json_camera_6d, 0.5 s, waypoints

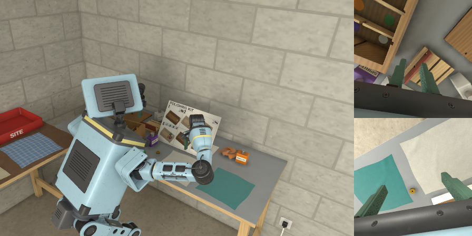R 96 196 1627, -5 88 48, -71 -37 60, 110. L -273 -22 2085, -6 87 48, 16 -47 87, 29. Base. Camera 1137, 6 -88 -48
{"right": {"position": [0.096, 0.196, 1.627], "rotation": [-0.706, 0.308, -0.638, -0.706, -0.369, 0.604], "gripper": 0.110}, "left": {"position": [-0.273, -0.022, 2.085], "rotation": [-0.986, -0.127, 0.112, 0.159, -0.471, 0.868], "gripper": 0.029}, "base": [0.000, 0.000, 0.000]}

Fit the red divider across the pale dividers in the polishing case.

{"right": {"position": [0.096, 0.196, 1.627], "rotation": [-0.701, 0.306, -0.644, -0.711, -0.371, 0.597], "gripper": 0.110}, "left": {"position": [-0.239, -0.025, 2.105], "rotation": [-0.881, -0.269, 0.389, 0.470, -0.402, 0.786], "gripper": 0.029}, "base": [0.000, 0.000, 0.000]}
